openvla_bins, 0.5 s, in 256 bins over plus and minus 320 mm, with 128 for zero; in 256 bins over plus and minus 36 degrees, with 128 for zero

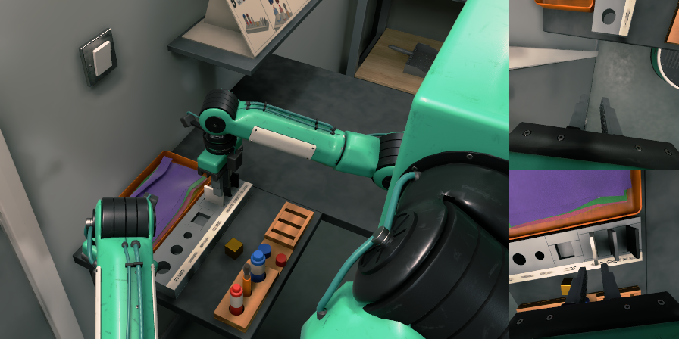R -73 37 1188, -2 72 69, 47 -61 64, 22. L -233 199 901, -25 60 76, 84 53 -14, 20. Base. Camera 947, 2 -72 -69

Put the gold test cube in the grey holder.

134 147 112 128 144 143 100 128 128 128 128 128 128 47 128 128 128
